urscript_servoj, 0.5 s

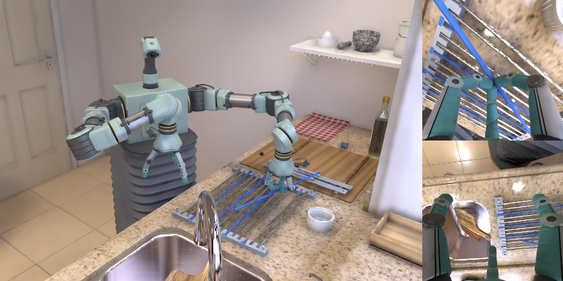R joints 96 28 -70 110 -130 140 134, 428 -108 439, -1 0 -100, 22 97 0, 142, tips 0 -82 147, 71 41 147, -71 41 147. L joints 99 38 -102 79 -119 112 6, 563 287 322, -8 8 -99, 100 5 -7, 4, tips 0 13 133, 6 -5 133, -7 -5 133. Torso joints 370. Base. Camera 1557 -613 1128, -78 47 -42, 50 86 2
servoj([1.6782, 0.4961, -1.2278, 1.9254, -2.2755, 2.4435, 2.3391]) # right
rq_move(0) # right
set_thumb([0.000, -0.082, 0.147]) # right
set_index([0.071, 0.041, 0.147]) # right
set_middle([-0.071, 0.041, 0.147]) # right
servoj([1.7350, 0.6681, -1.7826, 1.3761, -2.0761, 1.9474, 0.0982]) # left
rq_move(248) # left
set_thumb([0.000, 0.013, 0.133]) # left
set_index([0.006, -0.005, 0.133]) # left
set_middle([-0.007, -0.005, 0.133]) # left
set_torso([0.370])
set_base([0.000, 0.000, 0.0000])

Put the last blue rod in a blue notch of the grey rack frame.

servoj([1.6147, 0.5769, -1.6419, 1.3274, -2.1463, 1.8299, 0.6076]) # left
rq_move(255) # left
set_thumb([0.000, 0.008, 0.130]) # left
set_index([-0.001, 0.000, 0.127]) # left
set_middle([0.000, 0.000, 0.127]) # left
set_base([0.000, 0.000, -0.0003])
